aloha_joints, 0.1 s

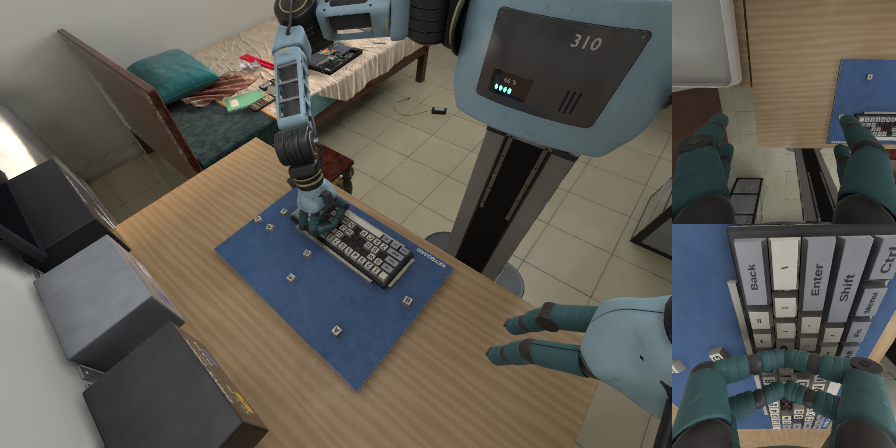R joints 88 68 -113 113 -89 57 42, 411 -240 30, 1 25 -97, -100 1 -1, 0, tips 19 -5 106, 19 6 106, -19 6 109, -19 -6 109. L joints 113 40 -99 82 -73 99 -48, 522 212 296, 0 0 -100, 0 -100 0, 112, tips 19 66 131, 19 -66 131, -19 -66 131, -19 66 131. Torso joints 690. Base. Camera 682 110 606, -40 -47 -79, -68 73 -9
[1.975, 0.701, -1.723, 1.435, -1.281, 1.722, -0.838, 1.00, 0.019, 0.066, 0.131, 0.019, -0.066, 0.131, -0.019, -0.066, 0.131, -0.019, 0.066, 0.131, 1.544, 1.187, -1.973, 1.967, -1.560, 0.999, 0.738, 0.00, 0.019, -0.005, 0.106, 0.019, 0.006, 0.106, -0.019, 0.006, 0.109, -0.019, -0.006, 0.109, 0.690, 0.000, 0.000, 0.000]

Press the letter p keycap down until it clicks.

[1.974, 0.694, -1.723, 1.425, -1.280, 1.724, -0.841, 1.00, 0.019, 0.066, 0.131, 0.019, -0.066, 0.131, -0.019, -0.066, 0.131, -0.019, 0.066, 0.131, 1.526, 1.183, -1.980, 1.953, -1.556, 0.979, 0.725, 0.00, 0.019, -0.002, 0.107, 0.019, 0.000, 0.105, -0.019, -0.001, 0.105, -0.019, 0.001, 0.105, 0.689, 0.000, 0.000, 0.000]
